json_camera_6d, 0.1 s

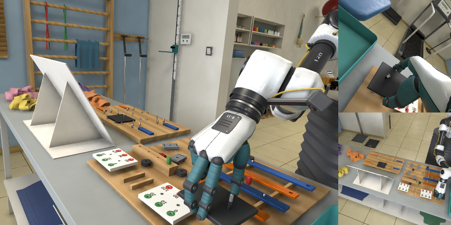R 80 138 400, -7 97 25, -77 11 -63, 76, tips 15 4 125, 23 95 127, 7 93 125, -10 42 56, -22 42 51. Base. Camera 315, 7 -97 -24
{"arm": {"position": [0.080, 0.138, 0.400], "rotation": [0.640, 0.234, -0.732, -0.765, 0.108, -0.635], "gripper": 0.076, "thumb": [0.015, 0.004, 0.125], "index": [0.023, 0.095, 0.127], "middle": [0.007, 0.093, 0.125], "ring": [-0.010, 0.042, 0.056], "little": [-0.022, 0.042, 0.051]}, "base": [0.000, 0.000, 0.000]}

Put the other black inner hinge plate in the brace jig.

{"arm": {"position": [0.080, 0.138, 0.399], "rotation": [0.640, 0.234, -0.732, -0.765, 0.108, -0.635], "gripper": 0.061, "thumb": [0.016, 0.020, 0.124], "index": [0.023, 0.095, 0.127], "middle": [0.007, 0.081, 0.124], "ring": [-0.011, 0.042, 0.056], "little": [-0.022, 0.042, 0.051]}, "base": [-0.002, -0.001, -0.006]}
